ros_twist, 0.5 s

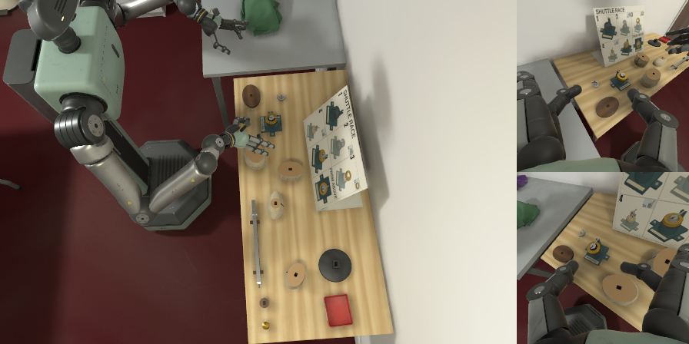R 574 -97 222, 59 54 -60, 59 -80 -14, 61, tips 0 -47 145, 23 103 129, 0 32 133, -23 103 129. L 505 279 266, 74 -54 -39, -58 -82 2, 70, tips 0 47 145, 23 -99 132, 0 -40 147, -23 -99 132. Base. Camera 612 -772 1548, -2 35 -94, 100 -4 -4

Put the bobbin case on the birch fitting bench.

right_twist: {linear: {x: 0.085, y: 0.146, z: -0.152}, angular: {x: -0.36, y: 0.25, z: -0.26}}
right_gripper: {position: 0.035}
right_thumb: {thumb_x: 0.000, thumb_y: 0.029, thumb_z: -0.025}
right_index: {index_x: 0.000, index_y: 0.000, index_z: 0.000}
right_middle: {middle_x: 0.000, middle_y: -0.012, middle_z: 0.001}
right_ring: {ring_x: 0.000, ring_y: 0.000, ring_z: 0.000}
left_twist: {linear: {x: 0.106, y: -0.040, z: -0.164}, angular: {x: 0.26, y: 0.47, z: 0.38}}
left_gripper: {position: 0.063}
left_thumb: {thumb_x: 0.000, thumb_y: -0.005, thumb_z: 0.000}
left_index: {index_x: 0.000, index_y: 0.000, index_z: 0.002}
left_middle: {middle_x: 0.000, middle_y: 0.001, middle_z: 0.000}
left_ring: {ring_x: 0.000, ring_y: 0.000, ring_z: 0.002}
cmd_vel: {linear: {x: 0.000, y: 0.000}, angular: {z: 0.000}}
